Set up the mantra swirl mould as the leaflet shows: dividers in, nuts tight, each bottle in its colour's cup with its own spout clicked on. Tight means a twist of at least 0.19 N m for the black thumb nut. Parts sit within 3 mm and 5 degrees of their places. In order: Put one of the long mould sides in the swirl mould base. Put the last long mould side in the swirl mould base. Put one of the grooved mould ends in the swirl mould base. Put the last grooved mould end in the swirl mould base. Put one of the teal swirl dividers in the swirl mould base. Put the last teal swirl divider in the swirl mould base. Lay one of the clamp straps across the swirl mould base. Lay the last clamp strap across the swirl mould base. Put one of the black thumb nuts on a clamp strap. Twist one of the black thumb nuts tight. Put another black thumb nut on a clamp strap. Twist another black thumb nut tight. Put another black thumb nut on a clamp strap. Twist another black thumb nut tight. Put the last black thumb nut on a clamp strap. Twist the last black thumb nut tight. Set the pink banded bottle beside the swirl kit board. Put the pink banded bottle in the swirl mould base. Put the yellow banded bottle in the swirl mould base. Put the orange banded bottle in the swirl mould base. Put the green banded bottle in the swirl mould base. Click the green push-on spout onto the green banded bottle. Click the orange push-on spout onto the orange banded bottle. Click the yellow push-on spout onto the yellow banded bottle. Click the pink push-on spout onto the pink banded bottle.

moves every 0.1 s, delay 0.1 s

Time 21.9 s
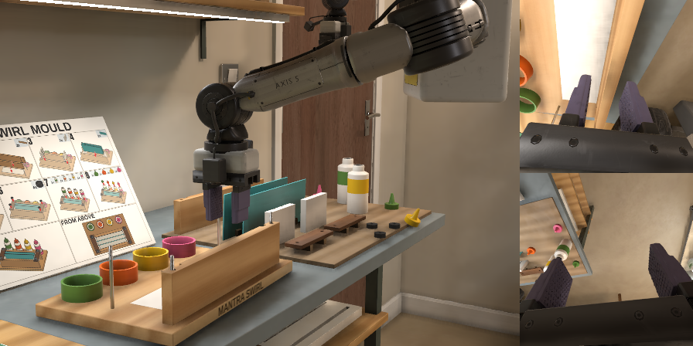C509 R555497774500600500556500583094e633426775 L486558524501600499589499454037e559487499

L496493561
L496495564501501500500
L495494565501502500500
L496494565
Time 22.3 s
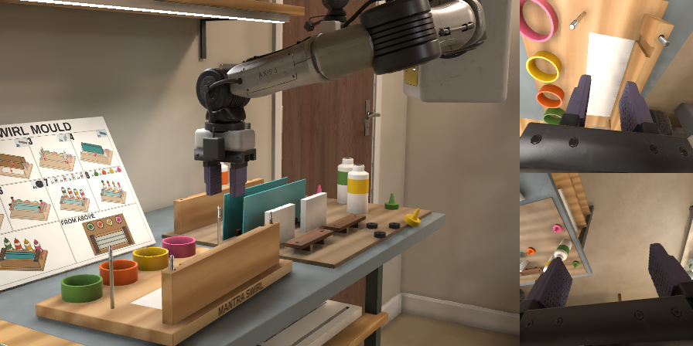C509 R555497774500600500556500583094e633426775 L485555547500600499588499453037e548488504

L496494565500501500500e461503528
L496494565500501500500e460502532
L495494565500501500500e461503535
L496494565500501500500
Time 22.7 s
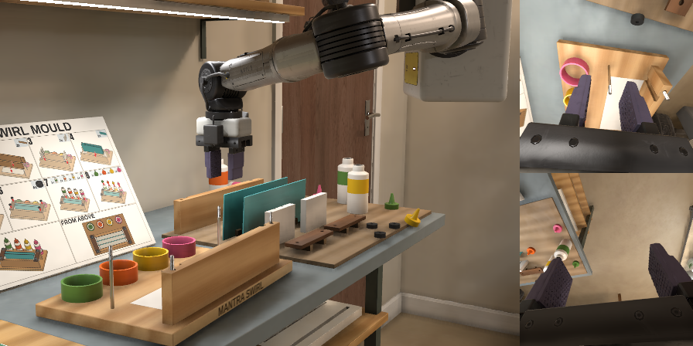C509 R555497774500600500556500583094e633426775 L483552576500600499587499451037e531490516

L496494565500502500500
L496494564
L495493565
L495493565501501500500e471500553
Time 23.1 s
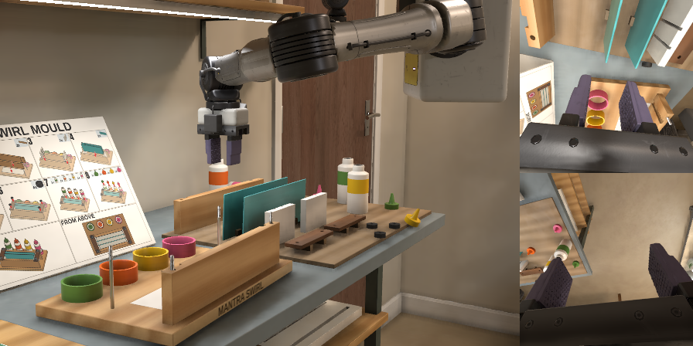C509 R555497774500600500556500583094e633426775 L481549608501600499586499449037e515492535

L496494566e474498556
L496494563500501500500
L496496558500502500500
L497499551
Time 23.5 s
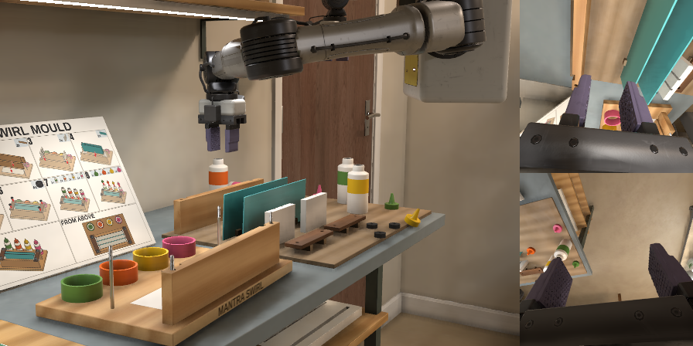C509 R555497774500600500556500583094e633426775 L479546637501600499585499448037e504492560

L498511537
L499522524
L500521511500500501500
L500512503
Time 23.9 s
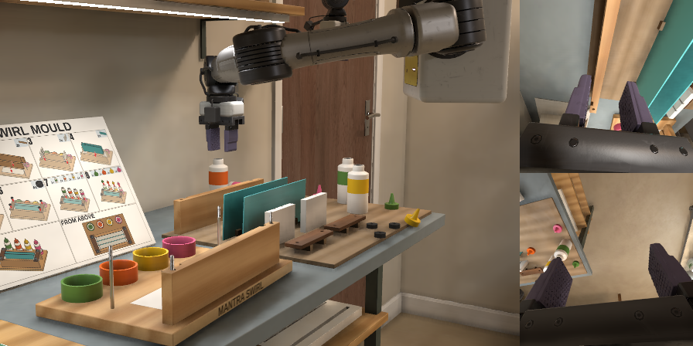C509 R555497774500600500556500583094e633426775 L478550654501600499585499447037e501496577

L499505499
hold
hold
hold
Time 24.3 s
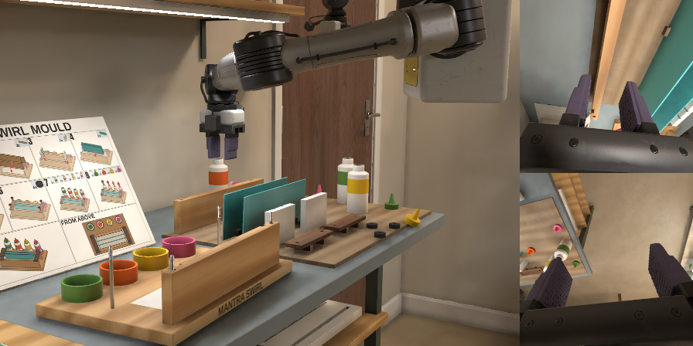C509 R555497774500600500556500583094e633426775 L478554655500600499585499447037e501497577

L500511500
L500523501
L500532501e503514505
L500536500e504515505
L500535500
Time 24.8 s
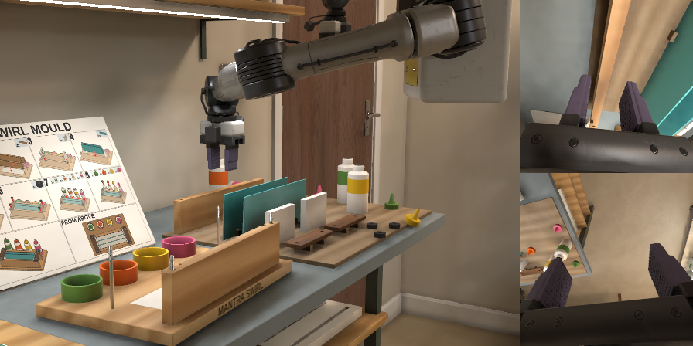C509 R555497774500600500556500583094e633426775 L478562655500600499585499447037e502502579

L500531500
L500524500
L500519500
L500511500
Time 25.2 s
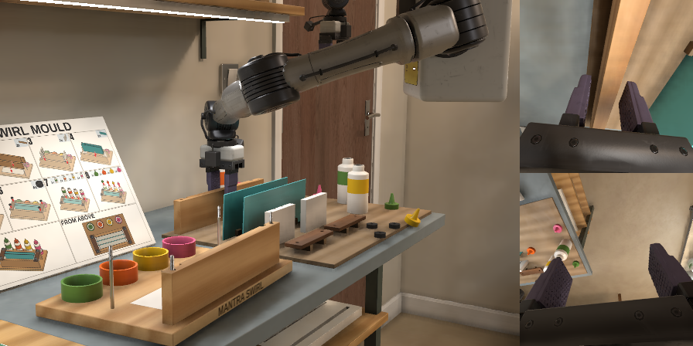C509 R555497774500600500556500583094e633426775 L477576655500600499585499447037e504509581

hold
hold
L500500500500501500473
hold
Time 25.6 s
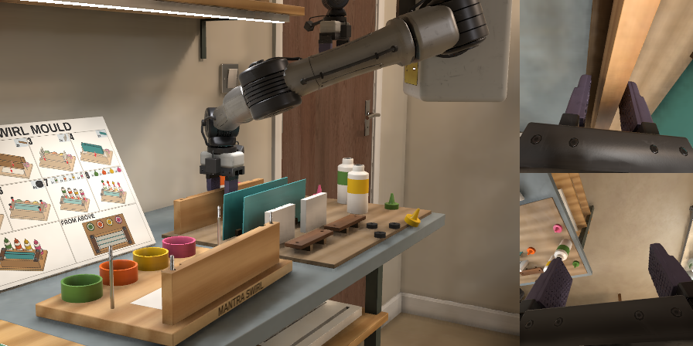C509 R555497774500600500556500583094e633426775 L477579655500600499585499447037e504510582

hold
hold
hold
hold
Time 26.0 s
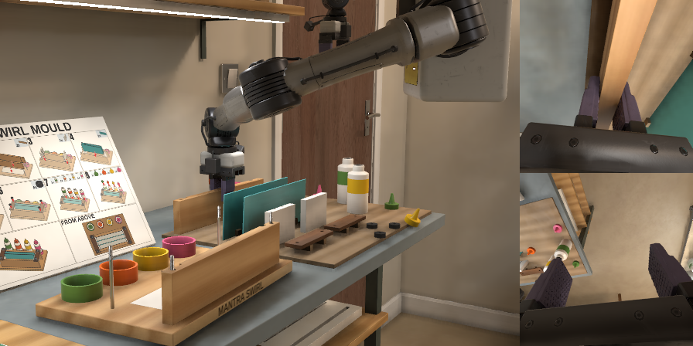C509 R555497774500600500556500583094e633426775 L477579655500600499584499446018e505510582

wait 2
L500495500
L500488500
L499472500
L499458498500499500500
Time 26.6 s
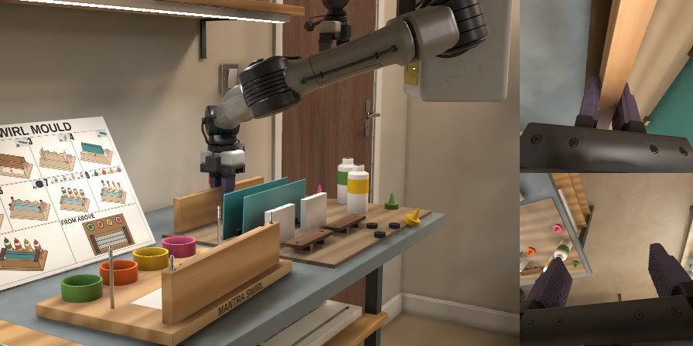C509 R555497774500600500556500583094e633426775 L478577655500600499584499446018e504509581

L498451490500497500500e494473483
L497454481500494500500e496474476
L497466473500483500500e500483471
L496480469500472499500e503490470
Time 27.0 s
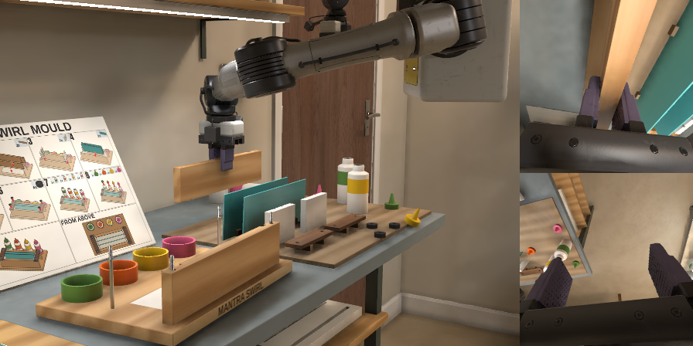C509 R555497774500600500556500583094e633426775 L477558651500600499587500451018e502499574

L496488463500467499500e506494467
L494489458500466500500e509495463
L494491455500467500500e511496462
L495492455500467500500e513495462
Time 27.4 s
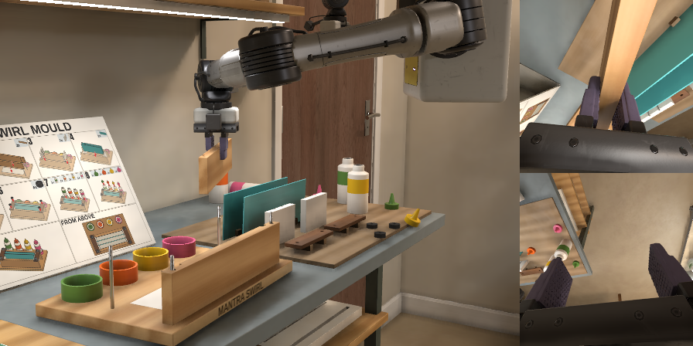C509 R555497774500600500556500583094e633426775 L475551635500600500600500496018e505496559

L495492455500467500500
L494492455500467500500
L494492454499466500500
L494492455499467500500
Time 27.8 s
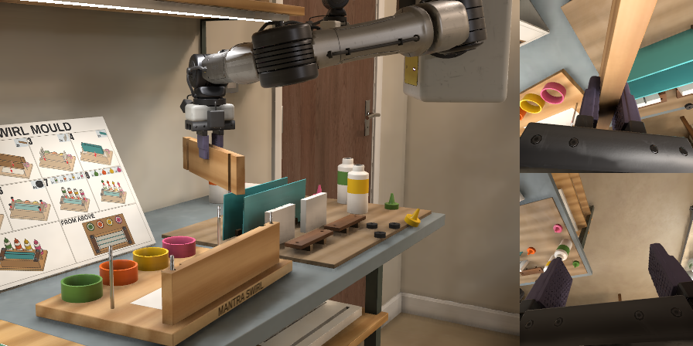C509 R555497774500600500556500583094e633426775 L473548615500600500589499546018e511494543

L494492455500467500500
L495492455500467500500
L495492454500467500500e520493473
L494492454500467500500e519493476
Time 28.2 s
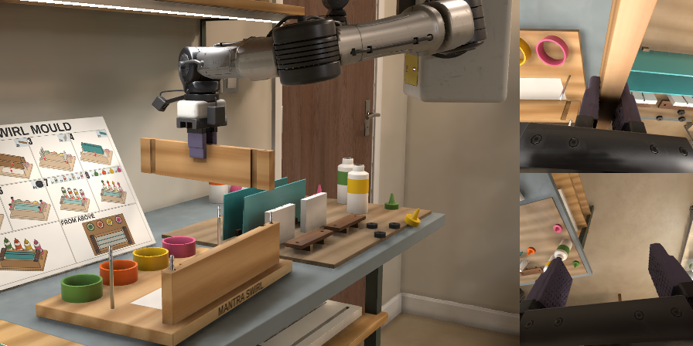C509 R555497774500600500556500583094e633426775 L470545595500600500555500584018e519493529

L494491454500467500500e520494477
L495492455500467500500e519493479
L495492455500467500500
L494491454500467500500
